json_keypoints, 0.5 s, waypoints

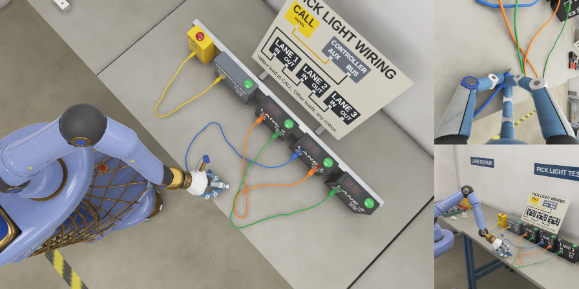R 459 -418 18, 47 -57 -68, -45 -81 37, 7, tips 0 -14 145, 5 3 141, -12 10 145. Base. Camera 427 -451 1143, 11 13 -98, 72 -69 -1
{"arm": {"points": [403.4, -349.6, 99.0, 465.5, -407.1, 12.9, 453.2, -429.1, 22.9], "thumb": [0.0, -14.0, 144.7], "index": [4.8, 2.5, 140.8], "middle": [-11.7, 9.9, 145.3]}, "base": [0.0, 0.0, 0.000]}

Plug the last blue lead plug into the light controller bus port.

{"arm": {"points": [413.8, -338.8, 129.1, 474.3, -399.2, 44.2, 465.2, -415.4, 51.6], "thumb": [0.0, -5.0, 141.0], "index": [1.8, 0.5, 139.8], "middle": [0.0, -3.3, 137.6]}, "base": [0.0, 0.4, 0.000]}
